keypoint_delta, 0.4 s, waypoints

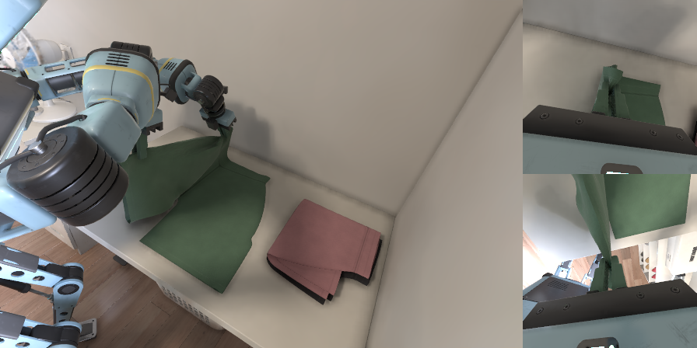R -243 404 562, -5 100 -7, 87 1 -50, 8. L -67 518 890, 23 88 40, 87 0 -50, 7. Base. Camera 1509, 8 61 79, 99 -13 0

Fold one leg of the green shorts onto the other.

R477500519504501498496501503 L475501520497499503504499498 B514475499
